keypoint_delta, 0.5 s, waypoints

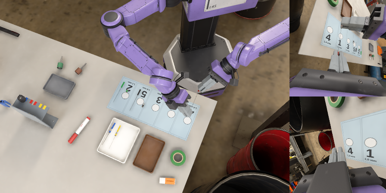R 93 1064 357, 48 79 -37, -73 60 34, 6. L 158 1060 463, -68 65 -35, -73 -59 34, 4. Camera 1152, -7 92 38, 100 7 0

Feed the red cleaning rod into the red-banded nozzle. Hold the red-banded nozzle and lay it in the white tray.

R500500500496503502504497498 L497500495504503499498498502
